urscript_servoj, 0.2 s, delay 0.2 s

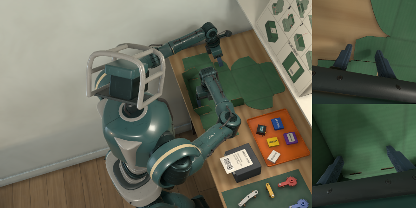R joints 68 -13 -91 59 70 -83 2, 424 139 15, 0 -1 -100, 95 -31 0, 94. L joints 54 31 -40 55 56 -84 -13, 606 315 32, 14 -15 -98, -38 -92 8, 51. Torso joints 399. Base. Camera -161 -821 1591, 19 57 -80, 85 -50 -16
servoj([1.1942, -0.2309, -1.5857, 1.0356, 1.2182, -1.4559, 0.0349]) # right
rq_move(37) # right
servoj([0.9472, 0.5380, -0.6932, 0.9530, 0.9751, -1.4746, -0.2300]) # left
rq_move(138) # left
set_torso([0.399])
set_base([0.000, 0.000, 0.0000])

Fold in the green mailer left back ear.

servoj([1.1687, -0.2443, -1.6066, 0.9953, 1.2038, -1.4255, 0.0202]) # right
rq_move(36) # right
servoj([0.9493, 0.5005, -0.6939, 0.8666, 0.9600, -1.4232, -0.2262]) # left
set_torso([0.398])
set_base([0.000, 0.000, -0.0002])
